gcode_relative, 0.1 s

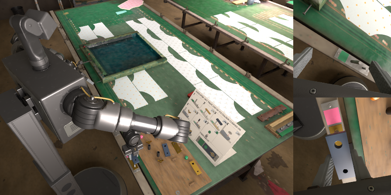R 250 -269 868, 0 0 -100, 95 -31 0, 34. L 429 427 939, 50 -18 -85, 0 -98 20, 110. Base. Camera -140 -758 1960, 51 50 -70, 69 -72 -1

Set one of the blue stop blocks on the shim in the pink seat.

T1 G91 G1 X-0.4 Y1.2 Z0.0 A0.1 B0.2 C-0.3 S0.0
